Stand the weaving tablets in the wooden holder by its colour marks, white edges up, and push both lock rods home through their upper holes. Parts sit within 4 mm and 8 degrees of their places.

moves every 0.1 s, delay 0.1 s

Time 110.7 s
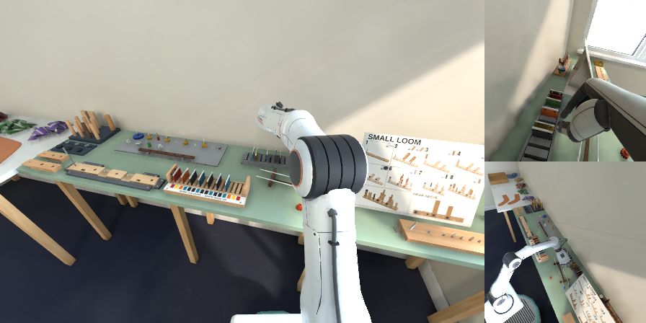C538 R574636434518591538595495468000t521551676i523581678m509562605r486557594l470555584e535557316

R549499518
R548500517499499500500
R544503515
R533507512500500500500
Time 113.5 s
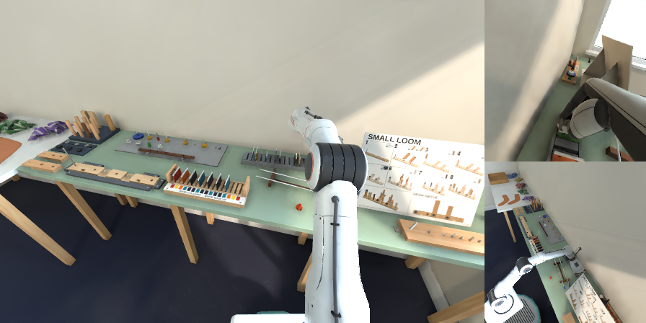C538 R602648444517592535595494470000t522556677i523577679m509562605r486557594l470555584e546569327

Rt500505498i501492498m500500498r500500498l500500499
Rt501509496i502489496m500499495r500500496l501501496
Rt501510497i502488496r500500496
R500498498i502490496m500500495r500500496l501501496
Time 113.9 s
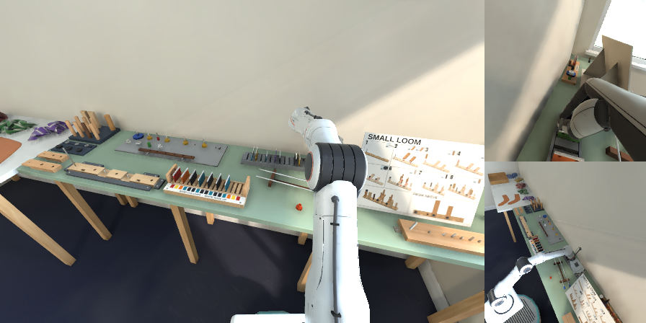C538 R602648444517592535595494470000t522556676i523575679m509561602r486557591l470556582e545569327

R499492492m500500495r500500496l501501496
R497487485r500500496
R496485480t500508497i501491497m500500496r500501496l500501497
R496488478t500505498i500494498m500500496r500501496l500501497
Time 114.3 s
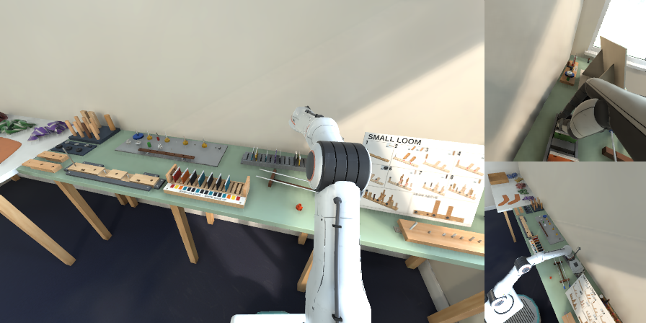C538 R601644440517592535595494470000t522556676i524575678m509561596r486557586l470557577e545563322

R495491477i500495499m500501497
R495494476t501506498i501494498m500502498r500502498
R495497475t501507498i501493498m500502498r499502498l500501499
R495500474t501508498i501491497m500501498l500501498
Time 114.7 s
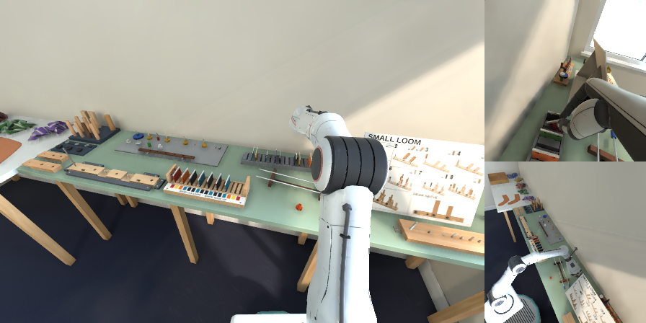C538 R599641430517592535595494470000t521556676i523576679m509563592r486559583l470558575e543556313

R496500476t501509497m500501498r499501498
R496497478t502510497i502490496r500502498
R497484484499500500500m500500498r500502498
R498470489m500500499l500500499
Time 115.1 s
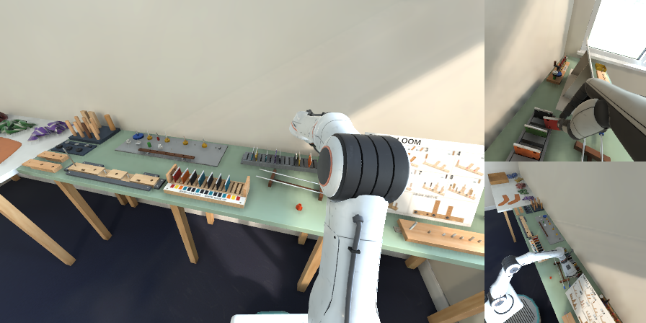C538 R597640421517592535595494470000t522556676i523575678m509564590r486561581l469559573e542550305

R496462491
R492463491t501509497i501491497
R481474491501500500500t501510497i501490497
R469486490502501500500
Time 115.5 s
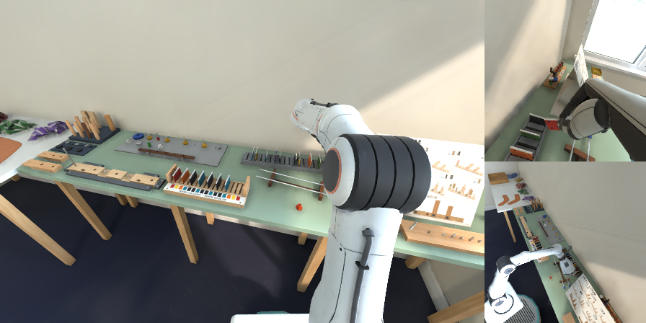C538 R594625417517592535595494470000t522557676i523576678m509564589r486561580l469559572e540546298

R457494488503501499500
R449498486503501499500t502509497
R446500485503501500500
R446501486503500500500
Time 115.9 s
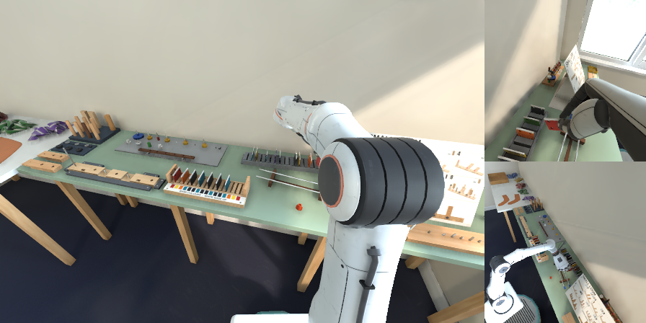C538 R575623412519590539595494468000t522557676i523576679m509564589r486561580l469559572e535544292

R446500486503500500500
R446501486503501500500
R447500486503501500500
R446500486503500500500
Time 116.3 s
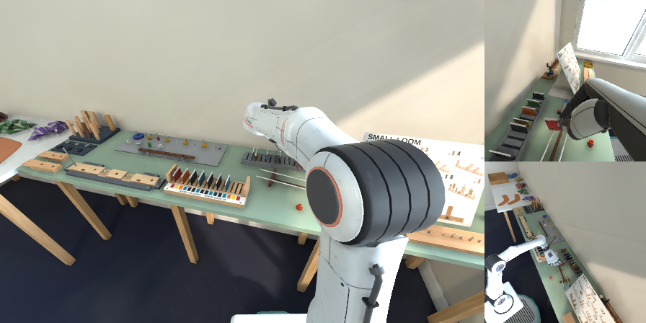C538 R551623407521588544594494467000t522557676i523576679m509564589r486561580l469559572e530543288

R446501486503500500500
R447501486503501500500
R447501486503501501500
R447500486503500501500
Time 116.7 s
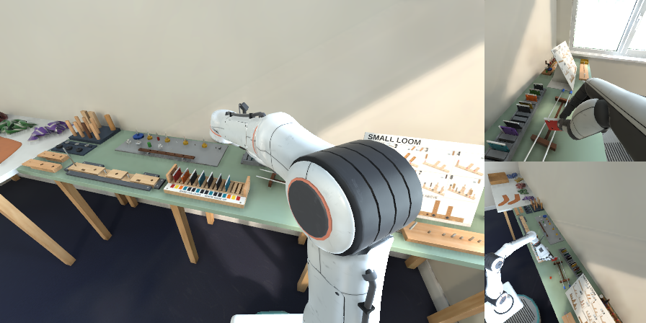C538 R528623401522585548594495465000t522557676i523576679m509564589r486561580l469559572e524543288

R446501486503500500500
R448502487502500500500
R454504489502500500500
R463510490502500501500
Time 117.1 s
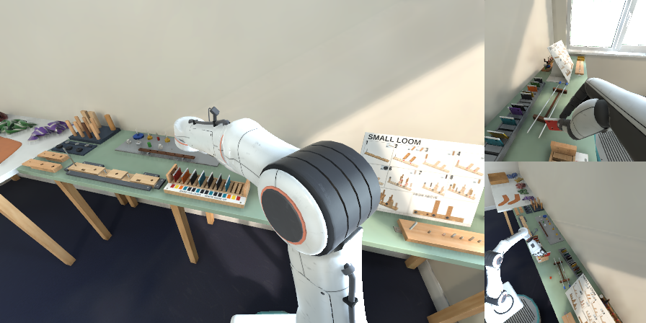C538 R505623395523583551593496464000t522557676i523576679m509564589r486561580l469559572e515546290

R479521494501500501500
R491529498
R497530500
R500524499
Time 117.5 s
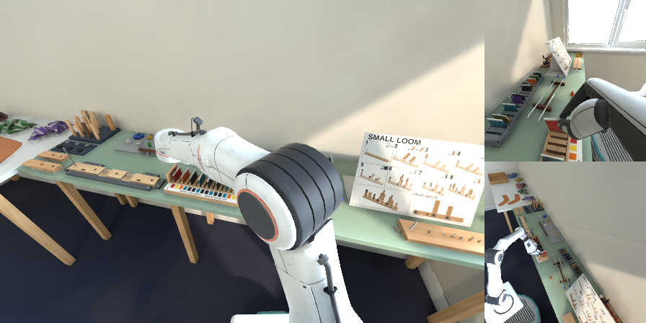C538 R496633393524582553593496464000t522557676i523576679m509564589r486561580l469559572e511549293

R501513499
R501504499
hold
Rt502507498i501493498
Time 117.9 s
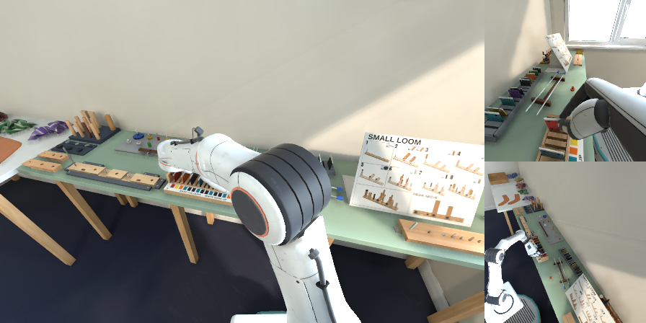C538 R496638393523582553593496464000t522557676i523576679m509564589r486561580l469559572e510549294

Rt502504499i501496499m500500501r500499501l501500501
R501499499501500500500m500499503r500499502l501499502
R501501499500500500500i501495498m500499504r500499503l501499503
R502506500498501500500r500499503l501499503
